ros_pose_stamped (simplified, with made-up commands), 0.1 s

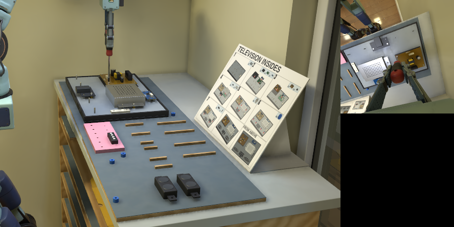R 470 326 218, 0 0 -100, 8 100 0, 30. Base. Camera 57 -1533 644, 32 88 -35, 95 -32 4
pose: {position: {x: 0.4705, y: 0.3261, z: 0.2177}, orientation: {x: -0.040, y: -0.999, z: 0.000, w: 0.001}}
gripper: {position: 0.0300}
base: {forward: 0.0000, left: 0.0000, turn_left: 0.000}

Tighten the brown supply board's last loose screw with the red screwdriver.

pose: {position: {x: 0.4705, y: 0.3261, z: 0.2147}, orientation: {x: -0.040, y: -0.999, z: 0.000, w: 0.000}}
gripper: {position: 0.0163}
base: {forward: 0.0000, left: 0.0001, turn_left: 0.000}
